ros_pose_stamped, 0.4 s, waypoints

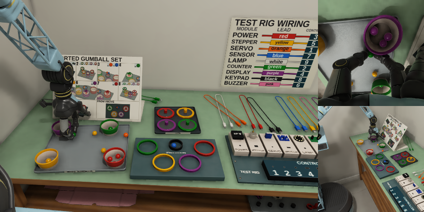R 712 186 31, 0 0 -100, 100 0 0, 15, tips 0 -20 176, 30 124 157, 0 18 178, -30 121 160. Camera -47 -240 679, 84 7 -54, 9 -100 1
pose: {position: {x: 0.7124, y: 0.1865, z: 0.0311}, orientation: {x: 0.708, y: 0.706, z: 0.001, w: 0.001}}
gripper: {position: 0.0148}
thumb: {thumb_x: 0.0000, thumb_y: -0.0205, thumb_z: 0.1758}
index: {index_x: 0.0303, index_y: 0.1242, index_z: 0.1573}
middle: {middle_x: 0.0000, middle_y: 0.0176, middle_z: 0.1780}
ring: {ring_x: -0.0303, ring_y: 0.1209, ring_z: 0.1604}

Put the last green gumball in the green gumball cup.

pose: {position: {x: 0.7159, y: 0.1750, z: 0.0463}, orientation: {x: 0.711, y: 0.703, z: 0.001, w: 0.001}}
gripper: {position: 0.0000}
thumb: {thumb_x: 0.0000, thumb_y: -0.0132, thumb_z: 0.1728}
index: {index_x: 0.0303, index_y: 0.1171, index_z: 0.1633}
middle: {middle_x: 0.0000, middle_y: 0.0062, middle_z: 0.1738}
ring: {ring_x: -0.0303, ring_y: 0.1166, ring_z: 0.1646}
